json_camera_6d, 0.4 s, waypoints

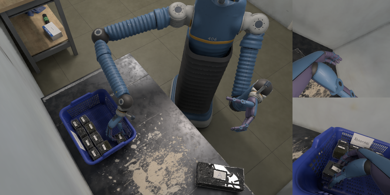R -163 239 1480, 19 81 55, -91 36 -22, 58, tips 16 2 143, 23 74 142, 6 77 143, -10 78 138. L 386 70 1083, -96 12 -27, -17 -97 18, 116, tips 15 27 139, 23 -111 142, 6 -111 142, -11 -112 137. Camera 1426, 0 -53 -85
{"right": {"position": [-0.163, 0.239, 1.480], "rotation": [0.379, 0.456, -0.806, -0.906, 0.358, -0.223], "gripper": 0.058, "thumb": [0.016, 0.002, 0.143], "index": [0.023, 0.074, 0.142], "middle": [0.006, 0.077, 0.143], "ring": [-0.010, 0.078, 0.138]}, "left": {"position": [0.386, 0.070, 1.083], "rotation": [0.236, -0.221, -0.946, -0.174, -0.968, 0.182], "gripper": 0.116, "thumb": [0.015, 0.027, 0.139], "index": [0.023, -0.111, 0.142], "middle": [0.006, -0.111, 0.142], "ring": [-0.011, -0.112, 0.137]}}

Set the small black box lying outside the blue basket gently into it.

{"right": {"position": [-0.163, 0.241, 1.482], "rotation": [0.382, 0.456, -0.804, -0.906, 0.355, -0.229], "gripper": 0.074, "thumb": [0.015, -0.005, 0.142], "index": [0.023, 0.084, 0.142], "middle": [0.006, 0.084, 0.143], "ring": [-0.010, 0.085, 0.138]}, "left": {"position": [0.386, 0.070, 1.083], "rotation": [0.236, -0.221, -0.946, -0.174, -0.968, 0.182], "gripper": 0.116, "thumb": [0.015, 0.027, 0.139], "index": [0.023, -0.111, 0.142], "middle": [0.006, -0.111, 0.142], "ring": [-0.011, -0.111, 0.137]}}
